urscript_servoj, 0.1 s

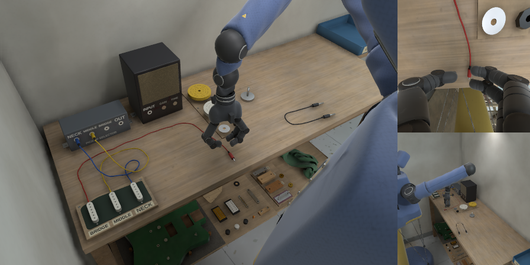R joints 119 31 -127 135 -54 11 -63, 505 -111 53, -12 6 -99, -34 -94 -1, 24, tips 0 -24 158, 15 22 160, -15 22 160. Torso joints 652. Base. Camera 48 430 821, 52 -48 -71, -68 -74 0
servoj([2.0826, 0.5345, -2.2132, 2.3481, -0.9483, 0.1847, -1.0958])
rq_move(215)
set_thumb([0.000, -0.024, 0.158])
set_index([0.015, 0.022, 0.160])
set_middle([-0.015, 0.022, 0.160])
set_torso([0.652])
set_base([0.000, 0.000, 0.0000])

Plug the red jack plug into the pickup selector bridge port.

servoj([2.0341, 0.5743, -2.1855, 2.3696, -1.0000, 0.1479, -1.1261])
rq_move(216)
set_middle([-0.015, 0.023, 0.160])
set_torso([0.653])
set_base([0.000, 0.000, -0.0001])
